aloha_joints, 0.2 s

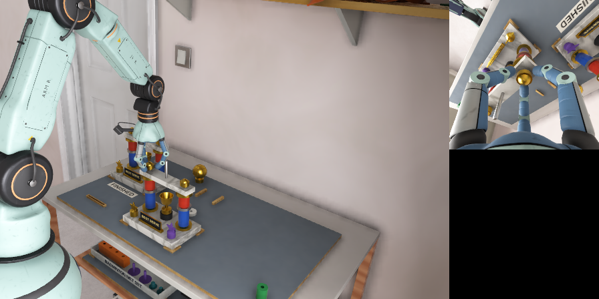R joints -6 12 118 -1 42 -5, 396 39 200, 0 0 -100, 98 20 0, 35, tips 0 -25 147, 22 12 147, -22 13 147. Torso joints 278. Base. Camera -352 -782 754, 74 53 -41, 60 -80 6
[-0.097, 0.213, 2.064, -0.021, 0.726, -0.089, 0.24, 0.000, -0.025, 0.147, 0.022, 0.012, 0.147, -0.022, 0.013, 0.147, 0.278, 0.000, 0.000, 0.000]

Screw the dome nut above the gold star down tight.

[-0.096, 0.213, 2.064, -0.018, 0.726, -0.538, 0.24, 0.000, -0.025, 0.147, 0.022, 0.012, 0.147, -0.022, 0.013, 0.147, 0.278, 0.000, 0.000, 0.000]
